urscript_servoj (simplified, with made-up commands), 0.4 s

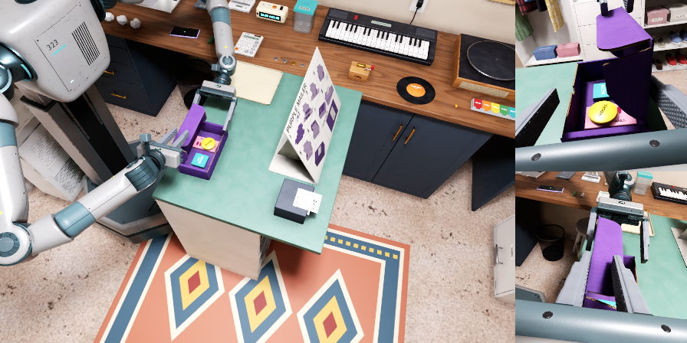R joints 55 48 -70 118 -66 44 -55, 463 -14 186, -14 90 -42, 99 16 1, 31. L joints 49 61 -85 113 -27 24 -102, 487 114 99, 15 -95 -29, -99 -16 1, 128. Torso joints 723. Base. Camera 982 -524 1101, -21 46 -86, 91 42 1
right: servoj([0.9512, 0.8414, -1.2275, 2.0602, -1.1584, 0.7600, -0.9594])
right: rq_move(193)
left: servoj([0.8611, 1.0715, -1.4843, 1.9679, -0.4709, 0.4157, -1.7763])
left: rq_move(1)
set_torso([0.723])
set_base([0.000, 0.000, 0.0000])

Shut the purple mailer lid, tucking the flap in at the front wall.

right: servoj([0.9509, 0.8413, -1.2318, 2.0587, -1.1611, 0.7636, -0.9567])
right: rq_move(194)
left: servoj([0.9245, 1.0168, -1.6303, 1.8904, -0.5538, 0.3655, -1.7425])
set_base([0.000, 0.000, 0.0002])
